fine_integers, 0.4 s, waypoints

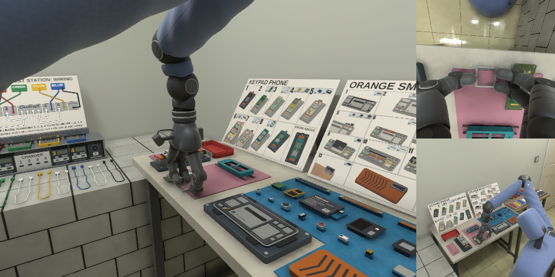R 584 -145 7, 0 2 -100, 17 99 2, 34, tips 0 -29 159, 15 28 160, -15 28 160. Base. Camera 209 -685 303, 62 74 -25, 76 -65 -3
58449,-14532,712,2653,31274,322,3416,0,-2893,15894,1517,2770,16026,-1517,2775,16016,0,0,0

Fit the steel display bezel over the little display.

58446,-14536,708,2654,31270,328,1877,0,-2316,15561,1517,2261,15822,-1517,2190,15768,-3,-4,0
